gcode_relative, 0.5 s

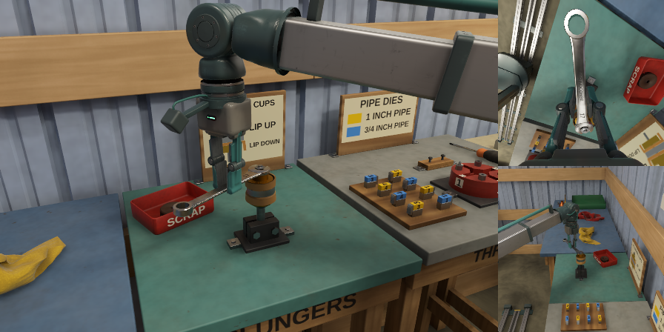R 583 -577 151, 0 0 -100, 49 -87 0, 17. Camera 743 -51 401, -33 -87 -38, -93 36 -2

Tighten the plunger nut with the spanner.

G91 G1 X2.6 Y-5.0 Z1.0 A0.0 B0.0 C-3.8 S0.2
